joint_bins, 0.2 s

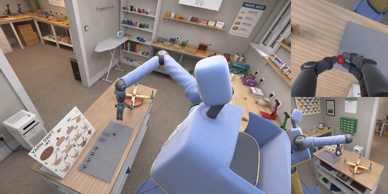R joints 97 30 -114 113 -69 -2 46, 672 -102 124, 0 0 -100, -57 82 0, 11, tips 0 -16 175, 15 16 177, -15 18 177. Torso joints 844. Base. Camera 89 475 1093, 40 -65 -65, -78 -61 13

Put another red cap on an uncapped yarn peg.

136 144 129 139 124 133 123 0 128 128 128 128 128 128 128 128 128 129 128 128 128
